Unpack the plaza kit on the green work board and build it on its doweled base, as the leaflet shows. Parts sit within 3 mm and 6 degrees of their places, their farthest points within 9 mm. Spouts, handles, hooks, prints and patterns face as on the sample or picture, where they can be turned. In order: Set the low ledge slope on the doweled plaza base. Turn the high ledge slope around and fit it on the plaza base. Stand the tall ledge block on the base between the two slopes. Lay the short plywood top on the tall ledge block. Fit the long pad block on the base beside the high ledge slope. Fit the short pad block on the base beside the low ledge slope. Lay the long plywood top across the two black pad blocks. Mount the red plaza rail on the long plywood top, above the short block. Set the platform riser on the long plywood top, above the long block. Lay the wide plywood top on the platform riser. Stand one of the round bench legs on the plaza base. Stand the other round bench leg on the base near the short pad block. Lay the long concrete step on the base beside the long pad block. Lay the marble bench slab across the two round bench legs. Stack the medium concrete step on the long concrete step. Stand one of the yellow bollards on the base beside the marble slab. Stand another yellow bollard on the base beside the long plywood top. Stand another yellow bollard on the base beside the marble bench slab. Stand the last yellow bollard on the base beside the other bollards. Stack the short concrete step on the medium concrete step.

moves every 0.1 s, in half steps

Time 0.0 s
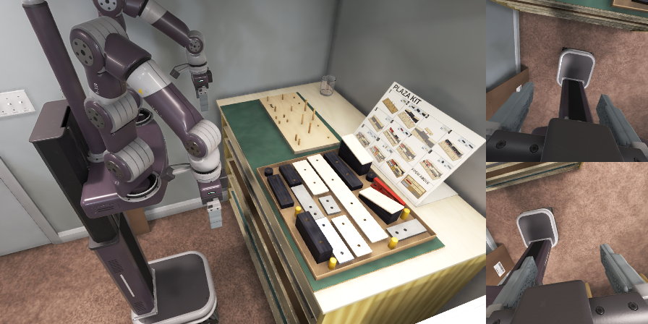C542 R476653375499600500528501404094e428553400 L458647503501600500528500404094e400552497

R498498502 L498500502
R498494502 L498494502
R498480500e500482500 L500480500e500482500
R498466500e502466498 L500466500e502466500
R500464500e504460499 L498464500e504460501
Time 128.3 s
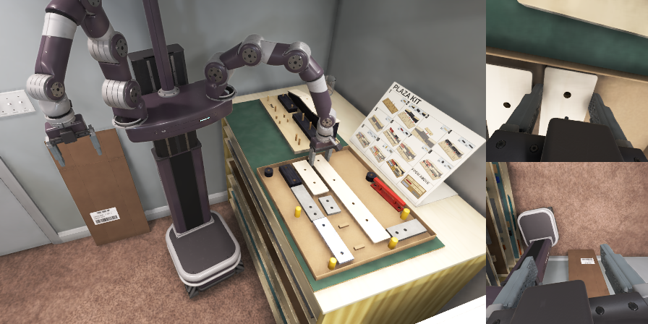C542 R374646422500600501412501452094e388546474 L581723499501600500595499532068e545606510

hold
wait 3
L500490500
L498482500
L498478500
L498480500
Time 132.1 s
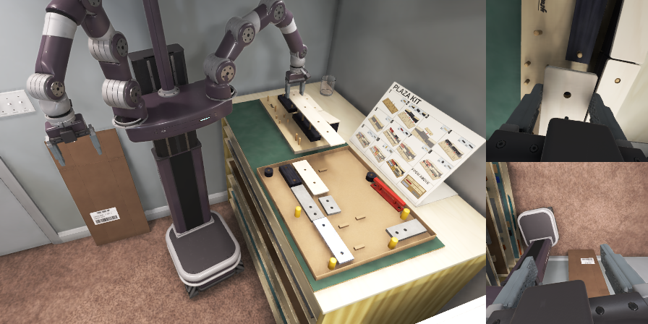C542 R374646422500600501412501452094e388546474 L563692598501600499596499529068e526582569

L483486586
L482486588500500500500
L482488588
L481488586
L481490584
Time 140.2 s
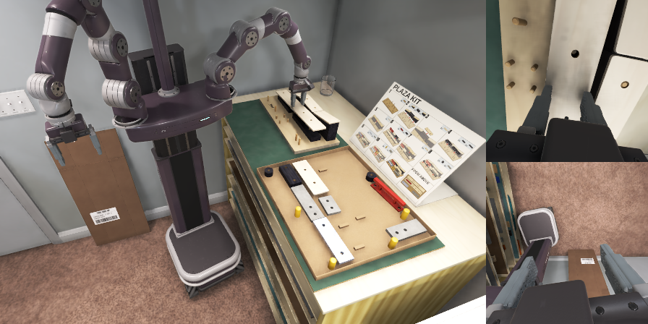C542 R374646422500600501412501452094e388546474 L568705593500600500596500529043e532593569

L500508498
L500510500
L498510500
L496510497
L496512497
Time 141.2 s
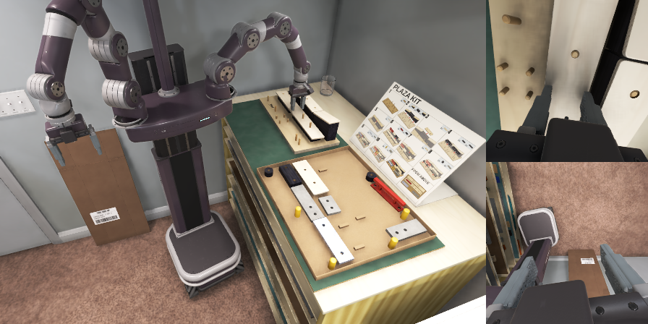C542 R374646422500600501412500452094e388546474 L568711594500600500596500528043e533597570

L498508498
L496508497
L496508499
L498508500
L500510500
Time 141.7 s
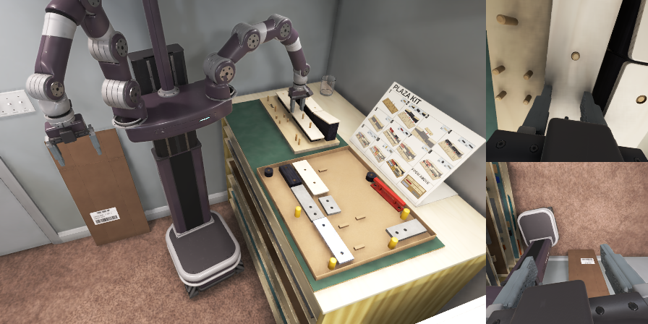C542 R374646422500600501412501452094e388546474 L568713594501600501596499528043e534599571

L500510498
L500512498
L500514498
L500518498
L500522498
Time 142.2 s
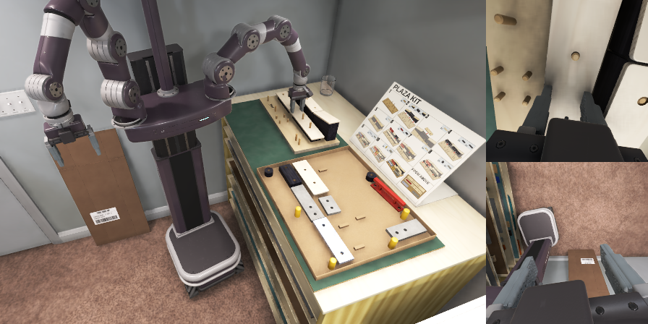C542 R373646422500600501412501452094e388546474 L568714594501600501596499528043e534601571

hold
L500518498
L500512498
L500508498
L500502498
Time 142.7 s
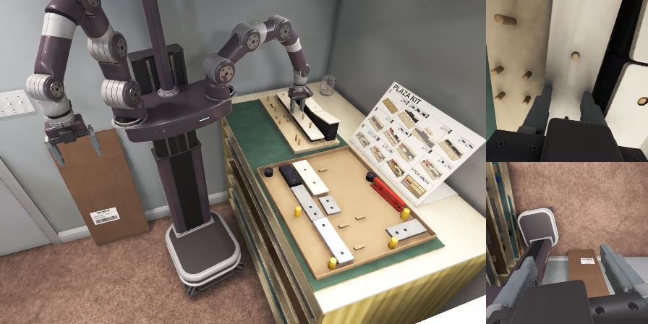C542 R374646422500600501412501452094e388546474 L568714594501600501596499528043e534600571

L500498498
L500496498
hold
hold
hold
L498496500
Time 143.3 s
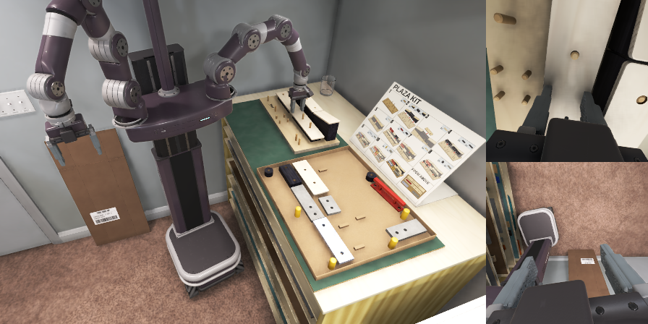C542 R374646422500600501412500452094e388546475 L568714593501600501596499528043e534600571

L498490500
L498480500
L498462498
L496440497
L498422498
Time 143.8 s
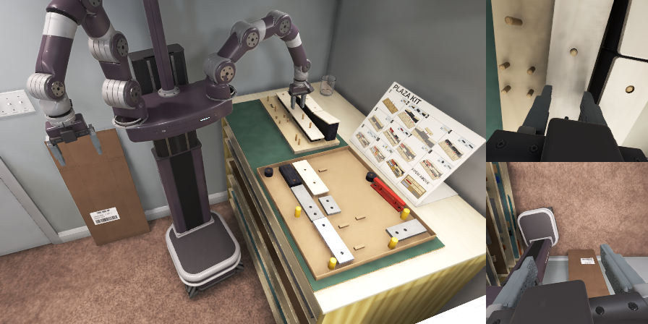C542 R374646422500600501412500452094e388546474 L568706594501600501596499528043e532594569

L498416498
L498426498
L498448500
L498470500
L500486498
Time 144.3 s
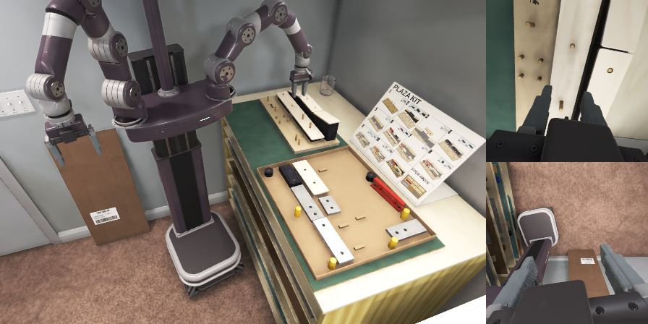C542 R374646422500600501412501452094e388546475 L568690593501600501596499528043e528583566

hold
hold
hold
B502500500
B508499500
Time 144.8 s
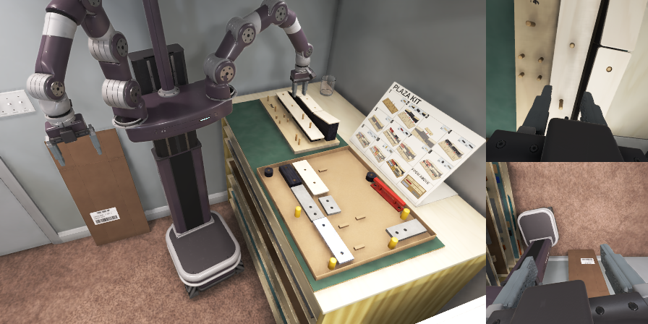C542 R374646422500600501412501452094e388546474 L568690593501600501596499528043e528583566

B517497500
B527495500
B536493499
B545492499
L499498494 B552490499
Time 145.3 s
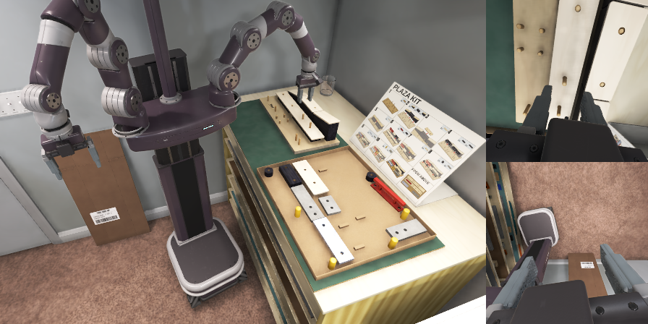C542 R379646405500600501412501452094e393546459 L574690575501600501596499527043e533582551

B559489500
B563488500
B567488499
B569488499
B569488499
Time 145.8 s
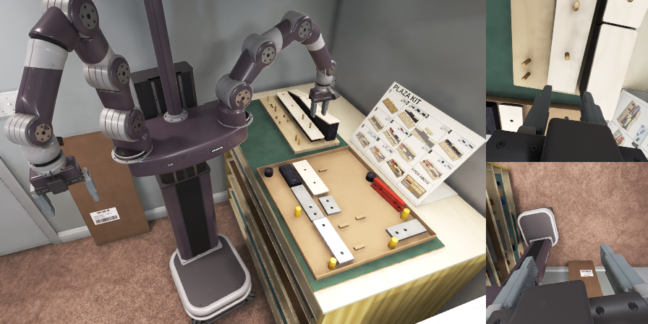C542 R390646372500600501412501452094e404546427 L585690542501600501596499527043e543583518

B568488499
B566488499
B563488500
B557489500
B551491499
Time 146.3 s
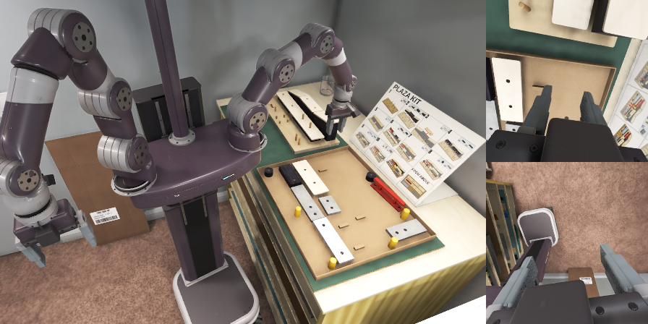C542 R401646339500600501412501452094e414546394 L596690509501600501596499527043e554583485

B544492499
B536493500
B526495500
B516497500
hold
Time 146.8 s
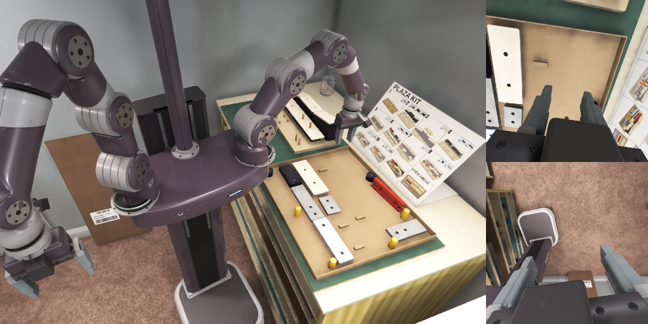C542 R405646325500600501412501453094e419546378 L601690494501600501596499527043e559583469

hold
hold
hold
hold
hold
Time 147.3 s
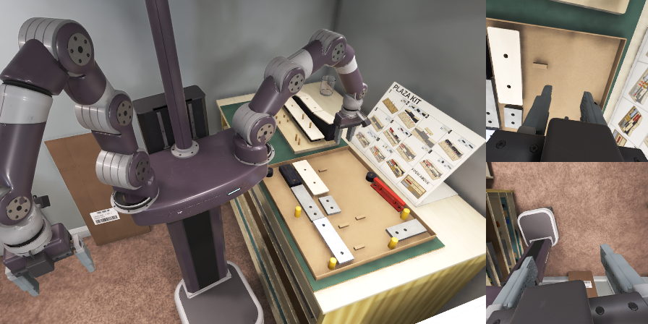C542 R405646326500600501412500453094e419546378 L600690496501600501596499527043e559583468

hold
hold
hold
L505502493500500500489
L515506478500498500500
